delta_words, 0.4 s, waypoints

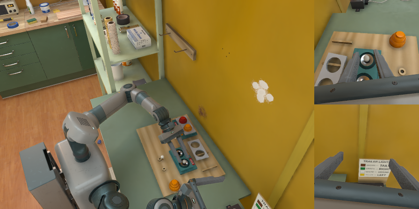R 204 834 425, 91 29 29, 29 5 -96, 128. L 79 1135 803, 42 69 -59, -82 0 -58, 40. Base. Camera 2064, -4 68 73, 100 5 0

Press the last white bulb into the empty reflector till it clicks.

R left 1 tipaway 0 L left 119 up 1 away 48 tipaway 1 ccw 4 B500500500
